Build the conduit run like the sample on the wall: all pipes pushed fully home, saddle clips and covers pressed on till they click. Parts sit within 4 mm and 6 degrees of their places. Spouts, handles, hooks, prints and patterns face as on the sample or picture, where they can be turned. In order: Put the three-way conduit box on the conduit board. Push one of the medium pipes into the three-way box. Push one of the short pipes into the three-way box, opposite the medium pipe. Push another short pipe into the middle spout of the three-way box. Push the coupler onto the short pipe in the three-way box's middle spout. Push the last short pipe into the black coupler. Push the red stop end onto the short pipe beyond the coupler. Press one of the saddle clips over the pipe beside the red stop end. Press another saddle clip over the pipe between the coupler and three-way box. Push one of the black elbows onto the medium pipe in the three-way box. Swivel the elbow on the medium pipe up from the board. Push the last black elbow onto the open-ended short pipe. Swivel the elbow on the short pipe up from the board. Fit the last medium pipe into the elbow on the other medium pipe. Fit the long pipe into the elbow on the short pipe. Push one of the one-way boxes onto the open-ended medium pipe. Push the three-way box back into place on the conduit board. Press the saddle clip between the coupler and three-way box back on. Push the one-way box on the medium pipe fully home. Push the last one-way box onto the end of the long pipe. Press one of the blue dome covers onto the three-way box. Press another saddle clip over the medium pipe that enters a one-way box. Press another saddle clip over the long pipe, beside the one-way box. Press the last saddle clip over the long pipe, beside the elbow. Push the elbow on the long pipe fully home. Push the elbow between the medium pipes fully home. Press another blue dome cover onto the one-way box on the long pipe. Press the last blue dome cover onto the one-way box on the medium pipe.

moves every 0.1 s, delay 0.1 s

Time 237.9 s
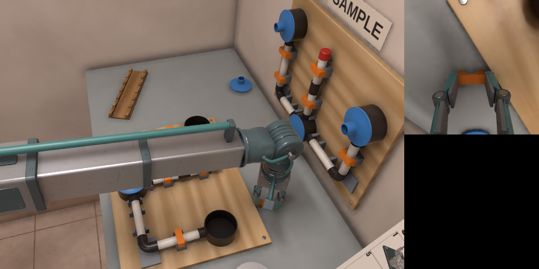C546 R550696380500600501403500522039e526636373

hold
R500492500
R498482501500501500500
R489467507500504500500
R477458515500508500500
R459459526500514500500
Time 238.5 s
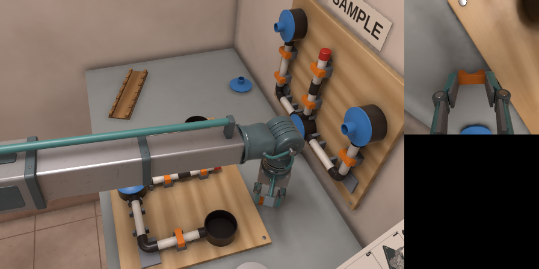C546 R550691380500600501403500523039e526632373

R443467535499519501500
R433480541500523501500
R428490544500525501500
R426496545500526500500
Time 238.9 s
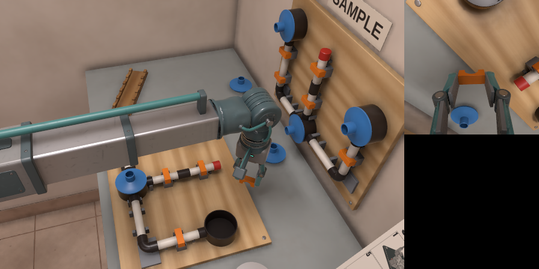C546 R534680390500600500409500541039e511622381

R426498545500526500500
R426499545500526500500
R426500545500526500500
R426500546501526501500
